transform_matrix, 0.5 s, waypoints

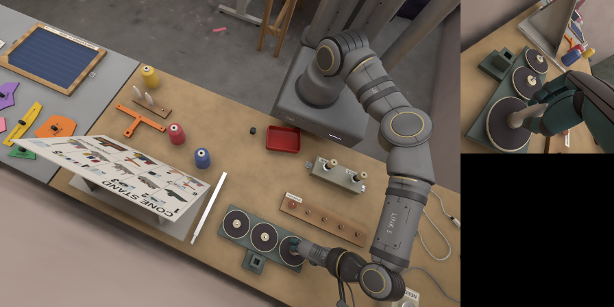R 554 114 81, 1 0 -100, -18 -98 0, 14, tips 10 25 104, 18 52 105, 4 51 104. Base. Camera 620 -101 761, -35 -10 -93, -40 91 5
matrix: 0.983 -0.185 0.015 0.554 -0.185 -0.983 -0.004 0.114 0.015 0.002 -1.000 0.081; gripper: 0.014; thumb: 0.010 0.025 0.104; index: 0.018 0.052 0.105; middle: 0.004 0.051 0.104
base: 0.000 0.000 0.000

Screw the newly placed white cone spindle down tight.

matrix: 0.982 0.187 0.007 0.554 0.187 -0.982 0.003 0.116 0.008 -0.002 -1.000 0.080; gripper: 0.025; thumb: 0.012 0.020 0.104; index: 0.018 0.059 0.106; middle: 0.004 0.058 0.105
